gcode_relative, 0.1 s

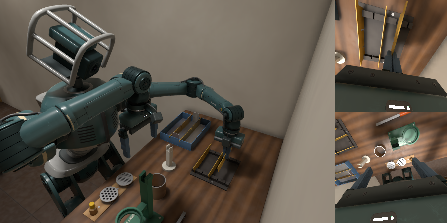R 352 -19 307, 0 0 -100, 0 -100 0, 110. L 507 328 96, 0 1 -100, 100 8 0, 2. Base. Camera 739 -400 741, -51 69 -51, 80 60 1

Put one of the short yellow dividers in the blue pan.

T2 G91 G1 X-11.5 Y7.9 Z5.0 A-0.7 B0.2 C-3.6 S0.0
